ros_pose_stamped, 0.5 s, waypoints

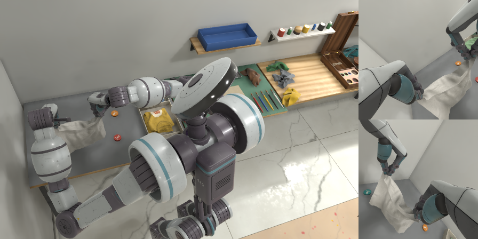R 569 173 299, 8 3 -100, 96 26 9, 0, tips 20 51 153, 31 59 154, 5 63 156. L 614 371 297, 7 -2 -100, -95 31 -8, 0, tips 21 -51 154, 31 -61 154, 4 -62 155. Base. Camera -381 511 1531, 45 -42 -78, -58 -81 10
right_pose: {position: {x: 0.5694, y: 0.1725, z: 0.2990}, orientation: {x: 0.609, y: 0.792, z: 0.037, w: 0.024}}
right_gripper: {position: 0.0000}
right_thumb: {thumb_x: 0.0195, thumb_y: 0.0512, thumb_z: 0.1530}
right_index: {index_x: 0.0307, index_y: 0.0594, index_z: 0.1539}
right_middle: {middle_x: 0.0046, middle_y: 0.0626, middle_z: 0.1555}
left_pose: {position: {x: 0.6138, y: 0.3711, z: 0.2965}, orientation: {x: -0.584, y: 0.811, z: -0.031, w: 0.022}}
left_gripper: {position: 0.0000}
left_thumb: {thumb_x: 0.0207, thumb_y: -0.0511, thumb_z: 0.1535}
left_index: {index_x: 0.0313, index_y: -0.0605, index_z: 0.1543}
left_middle: {middle_x: 0.0044, middle_y: -0.0616, middle_z: 0.1549}
base: {forward: 0.0000, left: 0.0000, turn_left: 0.000}

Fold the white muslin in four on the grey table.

right_pose: {position: {x: 0.5872, y: 0.1657, z: 0.2537}, orientation: {x: 0.609, y: 0.792, z: 0.037, w: 0.024}}
right_gripper: {position: 0.0005}
right_thumb: {thumb_x: 0.0251, thumb_y: 0.0828, thumb_z: 0.1390}
right_index: {index_x: 0.0280, index_y: 0.0393, index_z: 0.1442}
right_middle: {middle_x: 0.0066, middle_y: 0.0503, middle_z: 0.1481}
left_pose: {position: {x: 0.6318, y: 0.3701, z: 0.2565}, orientation: {x: -0.584, y: 0.811, z: -0.031, w: 0.022}}
left_thumb: {thumb_x: 0.0251, thumb_y: -0.0836, thumb_z: 0.1389}
left_index: {index_x: 0.0279, index_y: -0.0398, index_z: 0.1446}
left_middle: {middle_x: 0.0065, middle_y: -0.0515, middle_z: 0.1492}
base: {forward: -0.0001, left: 0.0001, turn_left: 0.000}
